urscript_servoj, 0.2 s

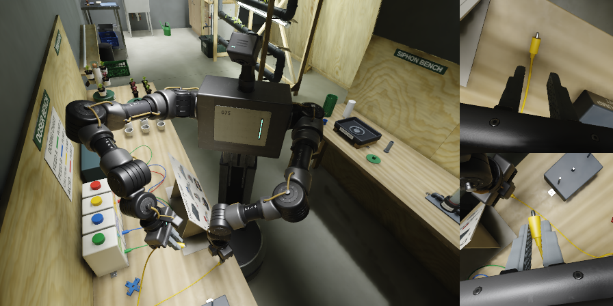R joints 108 32 -114 98 -50 24 -110, 554 -148 344, -2 42 -91, 100 4 0, 13. L joints 79 -7 -115 79 -65 -6 130, 459 -21 94, 0 0 -100, 72 69 0, 29. Torso joints 857. Base. Camera 916 24 1071, -75 -6 -66, -13 99 6
servoj([1.8914, 0.5661, -1.9851, 1.7121, -0.8756, 0.4137, -1.9205]) # right
rq_move(224) # right
servoj([1.3822, -0.1166, -1.9997, 1.3779, -1.1391, -0.1122, 2.2726]) # left
rq_move(187) # left
set_torso([0.857])
set_base([0.000, 0.000, 0.0000])

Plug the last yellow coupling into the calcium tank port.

servoj([1.8918, 0.5671, -1.9847, 1.7143, -0.8758, 0.4114, -1.9187]) # right
rq_move(254) # right
servoj([1.3674, -0.1188, -2.0069, 1.3630, -1.1282, -0.1217, 2.2588]) # left
set_base([0.000, 0.000, 0.0004])
